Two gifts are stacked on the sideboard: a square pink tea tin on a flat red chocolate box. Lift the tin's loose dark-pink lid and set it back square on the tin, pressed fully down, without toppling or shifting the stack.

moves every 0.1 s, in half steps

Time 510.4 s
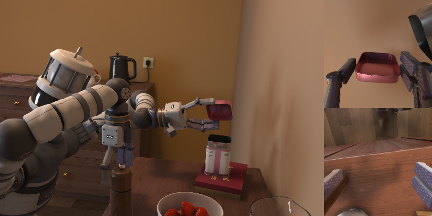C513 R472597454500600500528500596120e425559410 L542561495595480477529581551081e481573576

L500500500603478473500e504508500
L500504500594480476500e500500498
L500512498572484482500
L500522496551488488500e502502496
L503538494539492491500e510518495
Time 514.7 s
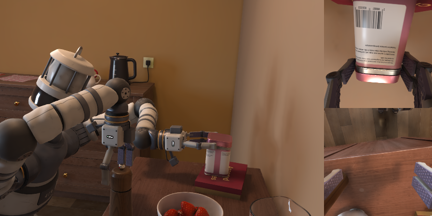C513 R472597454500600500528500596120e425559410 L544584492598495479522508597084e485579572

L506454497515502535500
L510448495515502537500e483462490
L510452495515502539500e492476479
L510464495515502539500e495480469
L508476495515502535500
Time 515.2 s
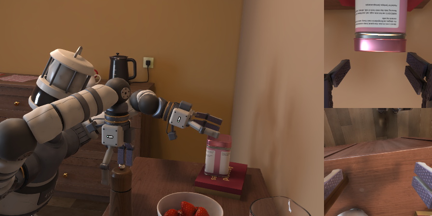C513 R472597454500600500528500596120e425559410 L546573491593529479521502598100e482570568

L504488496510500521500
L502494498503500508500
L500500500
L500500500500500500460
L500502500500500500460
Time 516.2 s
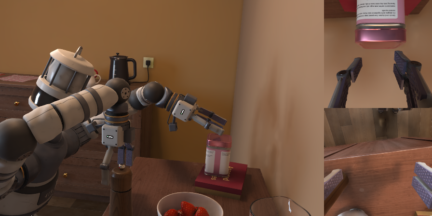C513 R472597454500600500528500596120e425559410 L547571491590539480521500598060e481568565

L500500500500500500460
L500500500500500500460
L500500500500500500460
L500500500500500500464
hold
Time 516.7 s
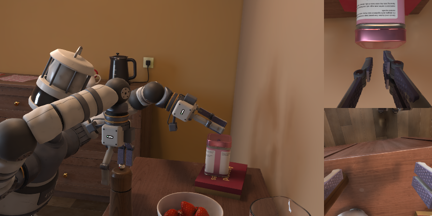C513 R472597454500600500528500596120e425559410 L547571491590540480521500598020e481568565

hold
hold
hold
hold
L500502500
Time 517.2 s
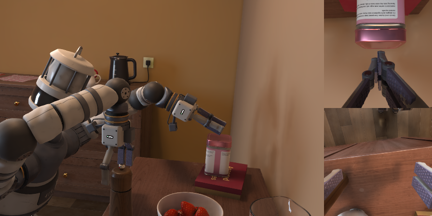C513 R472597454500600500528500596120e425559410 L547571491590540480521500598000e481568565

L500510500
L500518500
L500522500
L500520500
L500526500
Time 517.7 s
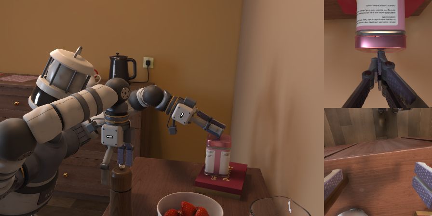C513 R472597454500600500528500596120e425559410 L547574491590538480522500598000e481569566

L502532500
L502536500
L502540500
hold
hold
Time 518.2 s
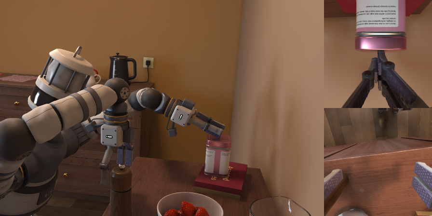C513 R472597454500600500528500596120e425559410 L546574491592535480522501598000e482570567

L504522500
L504502500
L504482500
L500464500502500504540e495488488
L484446503500500502540e497492490
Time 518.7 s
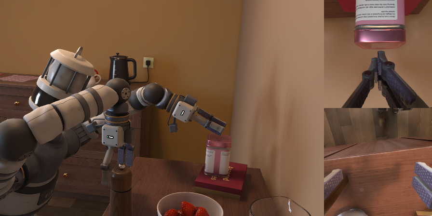C513 R473597454500600500528500596120e425559410 L547571491590539480522500598000e481568565

L467442507500500500540e495490494
L451448510500500500540e496494500
L439458513500500500540e494490503
L433470514500500500540e489486511
L432480516500498500540e487484515
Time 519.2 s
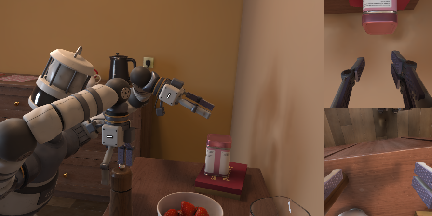C513 R472597454500600500528500596120e425559410 L534559493590539480522500598058e479566566

L447488513500498500540
L465494507502500500538
L484498503
hold
hold
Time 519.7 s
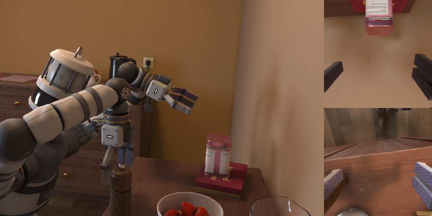C513 R472597454500600500528500596120e425559410 L526557495590539480522499598120e477563568

hold
hold
hold
hold
hold
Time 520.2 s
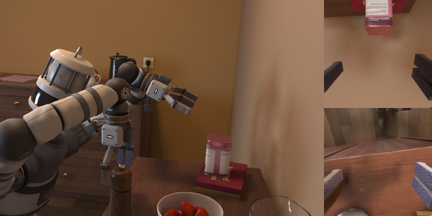C513 R472597454500600500528500596120e425559410 L526557495590539480522499598120e477563568

hold
hold
hold
hold
hold
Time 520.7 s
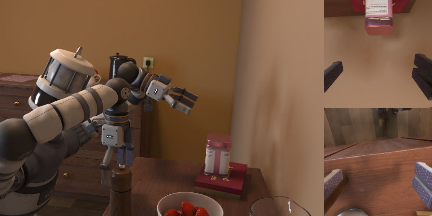C513 R472597454500600500528500596120e425559410 L526557495590539480522499598120e477563568

done
